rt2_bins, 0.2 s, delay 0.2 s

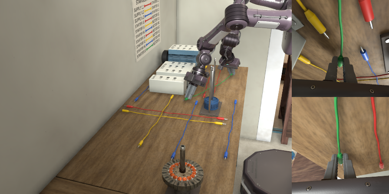R 385 -126 27, -18 -49 -85, 94 -34 0, 11. L 567 272 27, 27 45 -85, -86 51 0, 11. Base. Camera 274 1588 667, 34 -84 -43, -93 -35 -5

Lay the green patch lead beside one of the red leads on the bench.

0 121 112 139 146 122 121 255 101 103 148 107 131 160 255 128 128 128
